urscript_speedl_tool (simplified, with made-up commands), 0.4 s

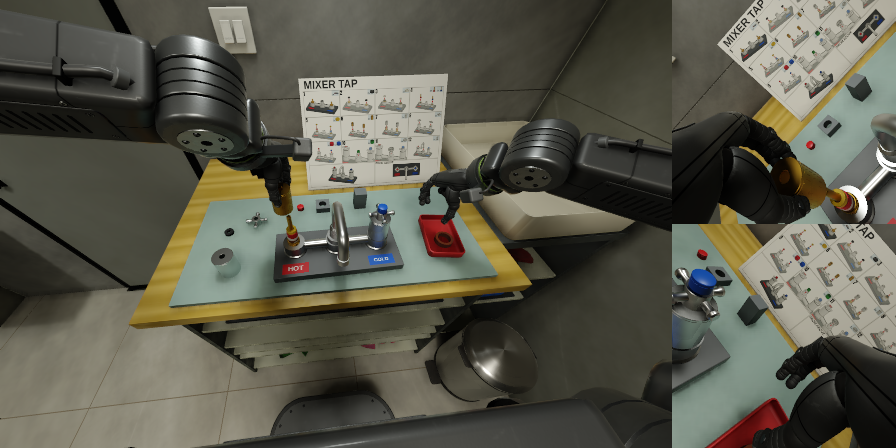R 210 333 341, 0 100 0, -39 0 92, 49, tips 12 8 105, 20 70 106, 6 70 105, -8 34 56, -18 33 50. L -96 249 299, 0 100 0, -2 0 -100, 28, tips 12 -17 105, 20 -58 106, 6 -58 105, -8 -36 47, -18 -35 43. Base. Head -6 48. Camera 445, 0 74 67, 100 0 0

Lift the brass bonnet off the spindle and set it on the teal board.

right: speedl(in_tool([0.000, 0.000, 0.000, 0.00, 0.00, 0.00]), a=5)
right: rq_move(100)
right: set_thumb([0.000, 0.000, 0.000])
right: set_index([0.000, 0.000, 0.000])
right: set_middle([0.000, 0.000, 0.000])
right: set_ring([0.000, 0.000, 0.000])
right: set_little([0.000, 0.000, 0.000])
left: speedl(in_tool([-0.118, -0.021, 0.130, 0.00, 0.00, 0.40]), a=5)
left: rq_move(213)
left: set_thumb([0.000, 0.000, 0.000])
left: set_index([0.000, 0.000, 0.000])
left: set_middle([0.000, 0.000, 0.000])
left: set_ring([0.000, 0.000, 0.000])
left: set_little([0.000, 0.000, 0.000])
set_base([0.000, 0.000, 0.000])
set_head([0.00, 0.00])
